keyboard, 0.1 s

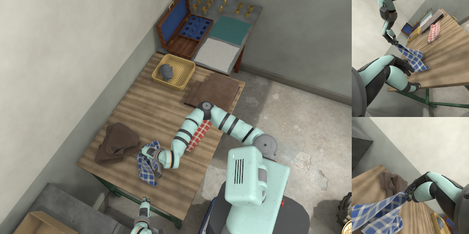R -207 1138 451, -29 94 19, -79 -35 51, 0, tips 12 43 101, 16 48 104, 4 32 100. L -189 1202 221, -2 97 24, 8 24 -97, 31, tips 12 -18 105, 18 -61 106, 3 -60 105. Base. Camera 2148, -4 86 50, 100 5 0

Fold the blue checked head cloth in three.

R> a7 f4 w9 q1
